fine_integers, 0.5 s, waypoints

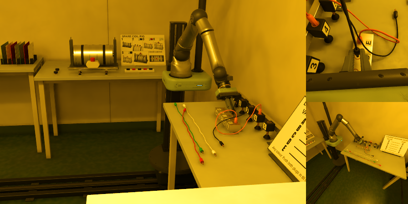R 688 145 910, 71 14 -69, 21 -98 1, 13. Base. Camera 2217 -485 1545, -93 12 -35, 12 99 2
68827,14467,90963,-28088,-3109,-11989,1264,0,0,0

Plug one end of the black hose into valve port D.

68816,14482,89050,-28088,-3109,-11989,0,-1,-9,0
